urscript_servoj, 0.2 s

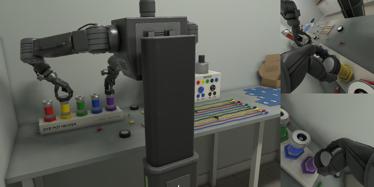R joints 87 9 -113 102 43 -73 104, 483 58 180, 0 0 -100, 100 7 0, 52, tips 13 6 105, 20 71 106, 5 71 105, -8 34 48, -18 34 44. L joints 82 54 -105 68 131 -77 -110, 497 323 178, 1 -1 -100, 38 93 0, 52, tips 13 -7 105, 20 -72 105, 5 -72 105, -8 -35 47, -18 -35 43. Torso joints 898. Base. Camera -825 452 528, 88 -40 -27, -43 -90 -4
servoj([1.5209, 0.1606, -1.9662, 1.7767, 0.7514, -1.2775, 1.8219]) # right
rq_move(89) # right
set_thumb([0.013, 0.006, 0.105]) # right
set_index([0.020, 0.071, 0.106]) # right
set_middle([0.005, 0.071, 0.105]) # right
set_ring([-0.008, 0.034, 0.048]) # right
set_little([-0.018, 0.034, 0.044]) # right
servoj([1.4303, 0.9491, -1.8288, 1.1901, 2.2928, -1.3496, -1.9202]) # left
rq_move(89) # left
set_thumb([0.013, -0.007, 0.105]) # left
set_index([0.020, -0.072, 0.105]) # left
set_middle([0.005, -0.072, 0.105]) # left
set_ring([-0.008, -0.035, 0.047]) # left
set_little([-0.018, -0.035, 0.043]) # left
set_torso([0.898])
set_base([0.000, 0.000, 0.0000])

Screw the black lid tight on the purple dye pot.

servoj([1.5293, 0.1769, -1.9713, 1.7906, 0.7448, -1.2392, 1.7782]) # right
rq_move(136) # right
set_thumb([0.014, 0.013, 0.104]) # right
set_index([0.020, 0.068, 0.105]) # right
set_middle([0.005, 0.068, 0.105]) # right
set_ring([-0.008, 0.035, 0.048]) # right
servoj([1.4284, 0.9720, -1.8264, 1.2184, 2.2976, -1.3126, -1.8738]) # left
rq_move(134) # left
set_thumb([0.013, -0.013, 0.105]) # left
set_index([0.020, -0.068, 0.105]) # left
set_middle([0.005, -0.069, 0.105]) # left
set_little([-0.018, -0.035, 0.042]) # left
